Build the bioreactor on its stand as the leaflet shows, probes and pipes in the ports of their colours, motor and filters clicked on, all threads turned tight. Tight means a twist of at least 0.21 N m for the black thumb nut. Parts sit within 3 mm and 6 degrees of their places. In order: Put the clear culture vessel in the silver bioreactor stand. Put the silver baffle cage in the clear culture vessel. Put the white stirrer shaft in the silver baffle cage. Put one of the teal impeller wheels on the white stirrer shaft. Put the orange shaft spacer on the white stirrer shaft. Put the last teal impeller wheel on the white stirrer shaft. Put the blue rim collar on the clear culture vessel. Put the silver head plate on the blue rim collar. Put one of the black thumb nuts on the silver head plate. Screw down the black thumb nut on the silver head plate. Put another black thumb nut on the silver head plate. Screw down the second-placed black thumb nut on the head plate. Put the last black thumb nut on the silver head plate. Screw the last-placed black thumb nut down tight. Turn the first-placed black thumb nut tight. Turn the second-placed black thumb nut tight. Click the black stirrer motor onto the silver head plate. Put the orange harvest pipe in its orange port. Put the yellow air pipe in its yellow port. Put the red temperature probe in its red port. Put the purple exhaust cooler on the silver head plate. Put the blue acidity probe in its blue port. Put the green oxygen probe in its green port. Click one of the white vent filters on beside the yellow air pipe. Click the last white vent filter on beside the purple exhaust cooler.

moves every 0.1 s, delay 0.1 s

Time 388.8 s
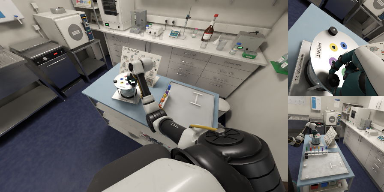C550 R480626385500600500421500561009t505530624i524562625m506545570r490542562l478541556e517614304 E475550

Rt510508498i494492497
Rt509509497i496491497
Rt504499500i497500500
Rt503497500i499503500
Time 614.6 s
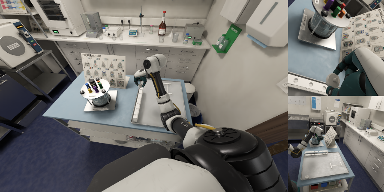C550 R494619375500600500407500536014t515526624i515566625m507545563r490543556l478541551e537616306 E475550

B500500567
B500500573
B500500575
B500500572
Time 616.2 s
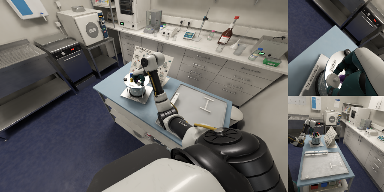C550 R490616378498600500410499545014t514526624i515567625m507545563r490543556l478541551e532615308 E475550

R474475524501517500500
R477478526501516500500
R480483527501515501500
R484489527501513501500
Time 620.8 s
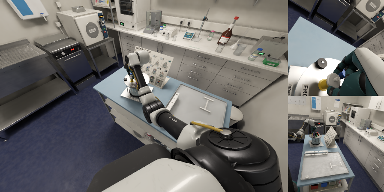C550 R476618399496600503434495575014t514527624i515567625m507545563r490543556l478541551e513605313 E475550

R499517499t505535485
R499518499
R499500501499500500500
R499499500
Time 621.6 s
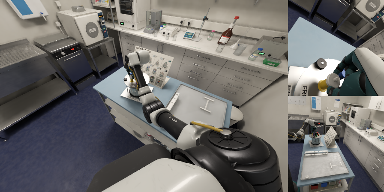C550 R476618399496600502434496575014t514526624i515567625m507545563r490543556l478541551e513605312 E475550

hold
R500498499
hold
hold
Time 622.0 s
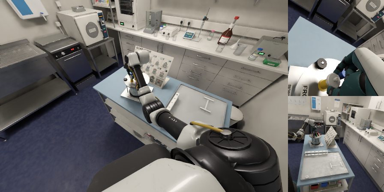C550 R476618399496600502434496575014t514526624i515567625m507545563r490543556l478541551e513605312 E475550

hold
hold
Rt502521494i504479493
Rt500502500i500498500
Rt500498500i500502500
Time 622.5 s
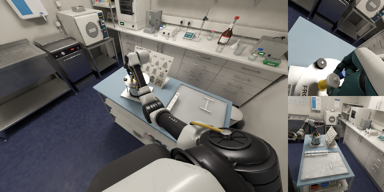C550 R476618399496600502434496575015t514526624i515567625m507545563r490543556l478541551e513605312 E475550

Rt500497500i499504500
Rt500491500i500508500m500499502r500499502l500499501
Rt501491500i500509500m500499506r500498504l500499503
Rt501495500i500504500m500498507r500497505l501498506
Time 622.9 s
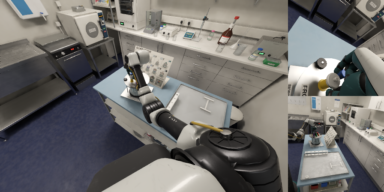C550 R476618399497600502434496575025t514519624i515574626m507544564r490542557l478541551e513605312 E475550

R499498498t501500500m500499507r500499506
Rm500500505l500500502
Rm500501504r500500504l500500502
Rr500500502
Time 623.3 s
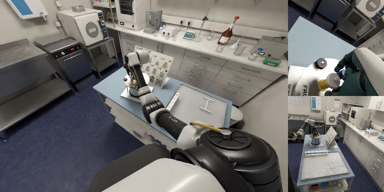C550 R476618399497600502434496575027t515517624i515576626m507543572r490541563l478540556e513605312 E475550

Rr500500502
Rr500500501l500500502
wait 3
R499498499499500500500
Rl501500500
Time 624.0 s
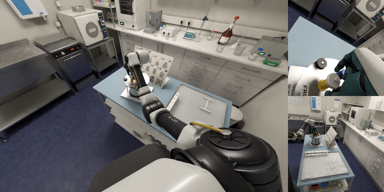C550 R476618399496600502434496575027t515517624i515576626m507544574r490540566l478539559e513605312 E475550

hold
hold
R500487497t500498500i501502500
R502477495
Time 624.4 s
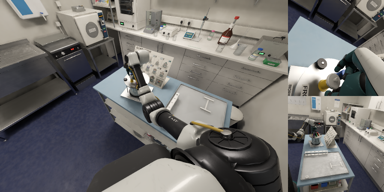C550 R476618399496600501434497575027t515517624i515576626m507544574r490540566l479539559e513605312 E475550

R511469488501502500500i500501500
R523472478500505499500
R536480467500507499500
R545491460499509499500
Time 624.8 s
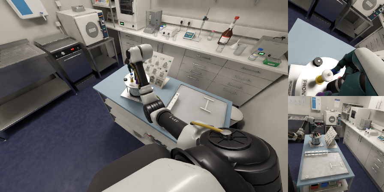C550 R483607393497600502437496578030t515516624i515578625m507544574r490540566l479539559e514605312 E475550

R548505457499509499500
R548515457499509499500
R545525459499509499500
R543531460498509499500
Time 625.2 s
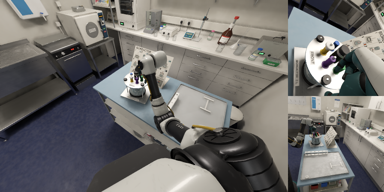C550 R501610377498600503447497585030t515516624i515577625m507544574r490540566l479539559e527617304 E475550

R541537463498508499500
R538540465499507499500
R534541469499507499500
R530542472499506499500
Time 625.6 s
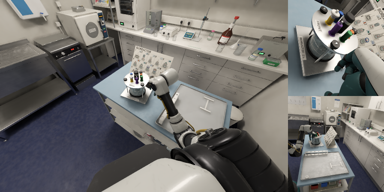C550 R517626363499600501457498590030t515516624i515577625m507544574r490540566l479539559e552627287 E475550

R525539476499505499500
R521536479500504500500
R516530484500504500500
R513526487500503500500
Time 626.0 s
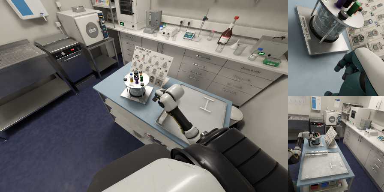C550 R528641354500600501464499593030t515516624i515577625m507544574r490540566l479539559e573626270 E475550

R510520491500503499500
R507514493
R503507496
hold
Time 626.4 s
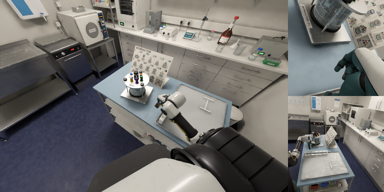C550 R532649350500600501467499594030t515516624i515577625m507544574r490540566l479539559e579624262 E475550

R499500500
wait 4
R498499501
hold
R498499501
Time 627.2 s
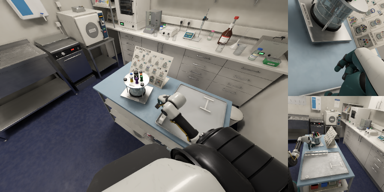C550 R532650350500600501467499594030t515516624i515577625m507544574r490540566l479539559e580624261 E475550

hold
hold
hold
B500500498
B500500490
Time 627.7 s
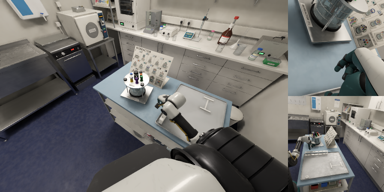C550 R532650351500600501467499594030t515516624i515577625m507544574r490540566l479539559e580624262 E475550

B500500480
B500500469
B500500458
B500500449
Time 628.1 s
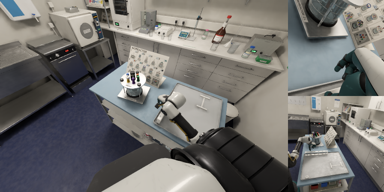C550 R532650350500600501467500594030t515516624i515577625m507544574r490540566l479539559e580624261 E475550

B500500442
B500500435
B500500428
B500500425
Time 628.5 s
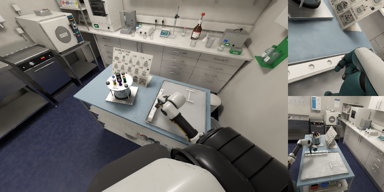C550 R532650350500600501467499594030t515516624i515577625m507544574r490540566l479539559e580624261 E475550

B500500421
B500500420
B500500420
B500500422
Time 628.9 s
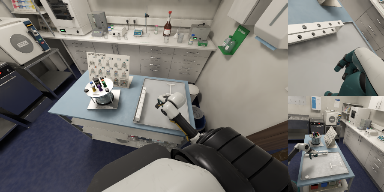C550 R532650350500600501467499594030t515516624i515577625m507544574r490540566l479539559e580624262 E475550

B500500424
B500500429
B500500436
B500500443
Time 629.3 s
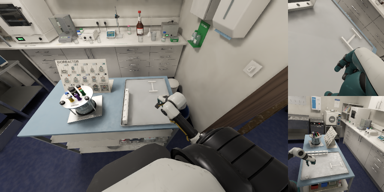C550 R532650351500600501467499594030t515516624i515577625m507544574r490540566l479539559e580624262 E475550

B500500451
B500500460
B500500470
B500500481
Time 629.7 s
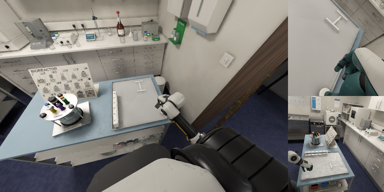C550 R532650351500600501467499594030t515516624i515577625m507544574r490540566l479539559e580624262 E475550

B500500492
hold
hold
R500504500500501500500 B500500500
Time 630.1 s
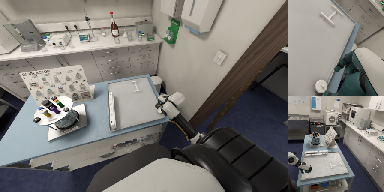C550 R532650351500600501467499594030t515516624i515577625m507544574r490540566l479539559e580624262 E475550

R502509499500502500500
R502511499499502500500
R501508499
R500504500500501500500
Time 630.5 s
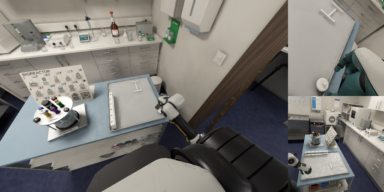C550 R533653350500600500468500595030t515516624i515577625m507544574r490540566l479539559e579624260 E475550

hold
hold
hold
R499503500
R499509500
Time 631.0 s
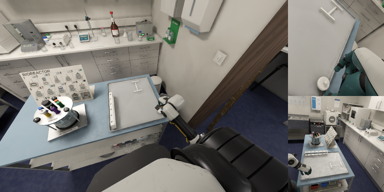C550 R533654350500600500469500595030t515516624i515577625m507544574r490540566l479539559e579625259 E475550

R498513500
R498514501
R498513501
R499512500
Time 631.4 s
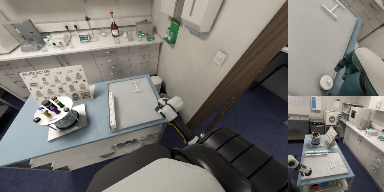C550 R533659350500600500469500595030t515516624i515577625m507544574r490540566l479539559e576626257 E475550

R499510499
R499509500
R499506500
R499504500
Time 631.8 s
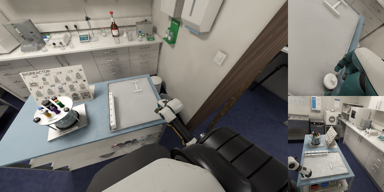C550 R533664350500600500469500595030t515516624i515577625m507544574r490540566l479539559e574627256 E475550

R499502500
hold
hold
Rt500505500i500495500
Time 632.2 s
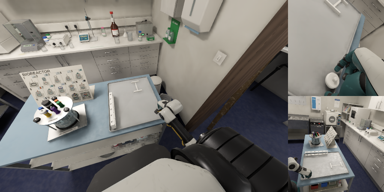C550 R533665351500600500469500595030t515516624i515577625m507544574r490540566l479539559e574627255 E475550

hold
Rt500505500i500494500
Rt500504500i500494500
Rt500503500i500494500
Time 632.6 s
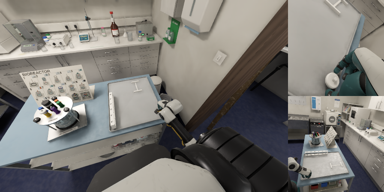C550 R533665351500600500469500595022t515521624i515572626m507544574r490540566l479539559e574627255 E475550

Rt500503500i500494500
Rt500504500i500494500
Rt500506499i501492498
Rt501521495i503479493m500500497r500500498l500500498
